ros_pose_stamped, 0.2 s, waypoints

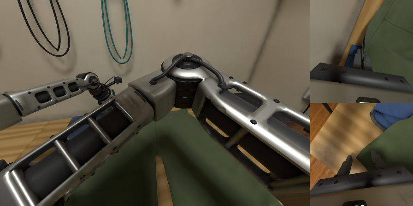R 274 191 817, 36 34 -87, 74 -67 5, 56. L 647 14 844, 32 -48 -81, -95 -19 -27, 4. Base. Head -14 29. Camera 128 -22 1146, 85 -22 -48, -25 -97 0
right_pose: {position: {x: 0.2742, y: 0.1905, z: 0.8167}, orientation: {x: -0.881, y: -0.396, z: -0.244, w: 0.084}}
right_gripper: {position: 0.0564}
left_pose: {position: {x: 0.6468, y: 0.0136, z: 0.8445}, orientation: {x: 0.712, y: -0.633, z: 0.295, w: 0.075}}
left_gripper: {position: 0.0041}
base: {forward: 0.0000, left: 0.0000, turn_left: 0.000}
head: {pan: -0.250, tilt: 0.499}

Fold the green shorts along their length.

right_pose: {position: {x: 0.2754, y: 0.1925, z: 0.8052}, orientation: {x: -0.881, y: -0.395, z: -0.245, w: 0.084}}
left_pose: {position: {x: 0.6469, y: 0.0136, z: 0.8447}, orientation: {x: 0.711, y: -0.633, z: 0.296, w: 0.074}}
left_gripper: {position: 0.0052}
base: {forward: -0.0002, left: 0.0000, turn_left: 0.000}
